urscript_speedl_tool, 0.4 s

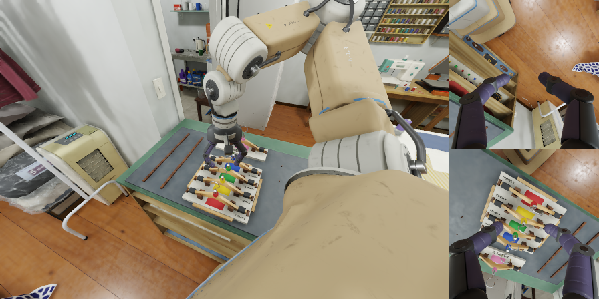R 0 350 314, 0 100 0, -100 0 -7, 59, tips 0 -38 146, 0 38 146. L -434 422 -30, 0 100 -1, -91 0 -42, 41, tips 0 29 146, 0 -29 146. Base. Head -48 43. Camera 649, 0 68 73, 100 0 0

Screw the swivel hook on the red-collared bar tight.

halt
